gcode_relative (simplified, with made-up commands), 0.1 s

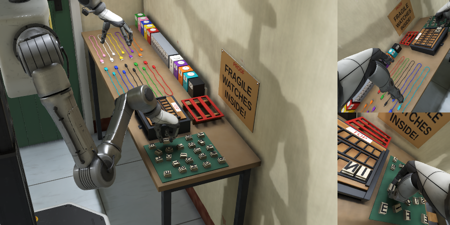R 488 -135 32, -7 1 -100, 98 -17 -7, 10, tips 16 32 134, 16 68 135, 7 48 72, -11 44 63. L 425 359 238, 0 0 -100, -91 42 0, 104, tips 9 10 133, 25 -112 135, 6 -113 135, -11 -113 131. Base. Camera 38 -1388 1048, 29 78 -56, 94 -34 0

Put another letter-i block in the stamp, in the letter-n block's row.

T1 G91 G1 X-0.7 Y9.3 Z16.2 A0.0 B0.0 C1.0 S0.0
T1 M100 (middle) 0.1 0.0 -1.6
